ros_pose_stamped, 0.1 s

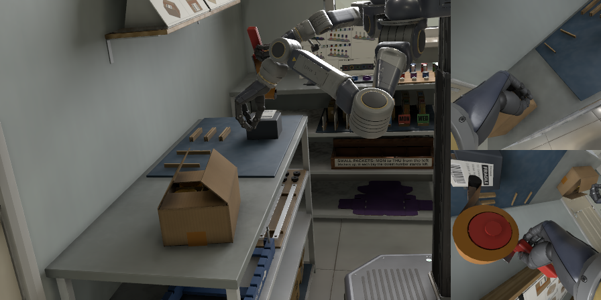R 509 -247 334, 95 -31 0, 24 75 -62, 15, tips 17 32 124, 23 64 126, 4 62 125, -12 59 121, -27 57 109. L 498 249 213, 0 0 -100, -99 15 0, 0, tips 12 -44 122, 22 -49 125, 4 -51 126, -12 -51 122, -28 -52 109. Base. Camera 308 1726 668, 17 -93 -33, -98 -15 -11
right_pose: {position: {x: 0.5092, y: -0.2472, z: 0.3338}, orientation: {x: -0.125, y: 0.697, z: -0.334, w: 0.622}}
right_gripper: {position: 0.0153}
right_thumb: {thumb_x: 0.0171, thumb_y: 0.0324, thumb_z: 0.1238}
right_index: {index_x: 0.0227, index_y: 0.0639, index_z: 0.1259}
right_middle: {middle_x: 0.0042, middle_y: 0.0615, middle_z: 0.1253}
right_ring: {ring_x: -0.0117, ring_y: 0.0591, ring_z: 0.1207}
right_little: {little_x: -0.0267, little_y: 0.0575, little_z: 0.1092}
left_pose: {position: {x: 0.4981, y: 0.2490, z: 0.2130}, orientation: {x: -0.652, y: 0.758, z: 0.002, w: 0.002}}
left_gripper: {position: 0.0000}
left_thumb: {thumb_x: 0.0116, thumb_y: -0.0435, thumb_z: 0.1215}
left_index: {index_x: 0.0222, index_y: -0.0488, index_z: 0.1249}
left_middle: {middle_x: 0.0036, middle_y: -0.0513, middle_z: 0.1262}
left_ring: {ring_x: -0.0123, ring_y: -0.0508, ring_z: 0.1216}
left_little: {little_x: -0.0276, little_y: -0.0522, little_z: 0.1089}
base: {forward: 0.0000, left: 0.0000, turn_left: 0.000}

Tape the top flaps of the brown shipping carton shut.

right_pose: {position: {x: 0.5093, y: -0.2471, z: 0.3343}, orientation: {x: -0.127, y: 0.696, z: -0.336, w: 0.621}}
right_gripper: {position: 0.0001}
right_thumb: {thumb_x: 0.0102, thumb_y: 0.0678, thumb_z: 0.1058}
right_index: {index_x: 0.0198, index_y: 0.0378, index_z: 0.1145}
right_middle: {middle_x: 0.0046, middle_y: 0.0500, middle_z: 0.1201}
right_ring: {ring_x: -0.0115, ring_y: 0.0535, ring_z: 0.1186}
right_little: {little_x: -0.0269, little_y: 0.0572, little_z: 0.1089}
left_pose: {position: {x: 0.4981, y: 0.2492, z: 0.2129}, orientation: {x: -0.652, y: 0.758, z: 0.001, w: 0.001}}
left_thumb: {thumb_x: 0.0119, thumb_y: -0.0438, thumb_z: 0.1217}
left_index: {index_x: 0.0218, index_y: -0.0471, index_z: 0.1253}
left_middle: {middle_x: 0.0034, middle_y: -0.0496, middle_z: 0.1251}
left_ring: {ring_x: -0.0123, ring_y: -0.0511, ring_z: 0.1214}
left_little: {little_x: -0.0275, little_y: -0.0521, little_z: 0.1089}
base: {forward: -0.0027, left: 0.0616, turn_left: -0.014}
